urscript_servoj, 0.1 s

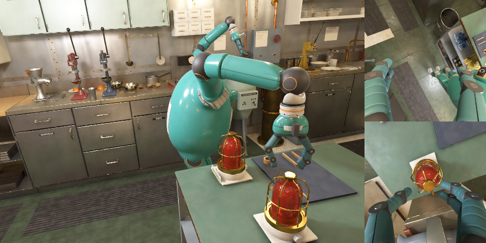R joints 54 135 -73 77 -52 80 144, 173 -726 242, 1 -4 -100, 100 -9 2, 56, tips 0 -37 146, 12 39 147, -12 35 147. L joints 80 121 -30 97 -47 102 -84, 310 423 438, 34 -28 -90, -29 -94 18, 126, tips 0 75 145, 12 -74 147, -12 -74 147. Torso joints 476. Base. Camera -107 -1308 617, -2 93 -37, 100 0 -6
servoj([0.9387, 2.3582, -1.2739, 1.3495, -0.9058, 1.4047, 2.5066]) # right
rq_move(141) # right
set_thumb([0.000, -0.037, 0.146]) # right
set_index([0.012, 0.039, 0.147]) # right
set_middle([-0.012, 0.035, 0.147]) # right
servoj([1.3906, 2.1063, -0.5271, 1.6992, -0.8191, 1.7767, -1.4680]) # left
rq_move(0) # left
set_thumb([0.000, 0.075, 0.145]) # left
set_index([0.012, -0.074, 0.147]) # left
set_middle([-0.012, -0.074, 0.147]) # left
set_torso([0.476])
set_base([0.000, 0.000, 0.0000])

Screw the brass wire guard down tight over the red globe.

servoj([1.0091, 2.5117, -1.2658, 1.6112, -0.9898, 1.3309, 2.3475]) # right
rq_move(42) # right
set_thumb([0.000, -0.064, 0.146]) # right
set_index([0.012, 0.065, 0.147]) # right
set_middle([-0.012, 0.063, 0.147]) # right
servoj([1.3876, 2.1040, -0.5313, 1.7004, -0.8205, 1.7737, -1.4690]) # left
set_torso([0.477])
set_base([0.000, 0.000, -0.0001])
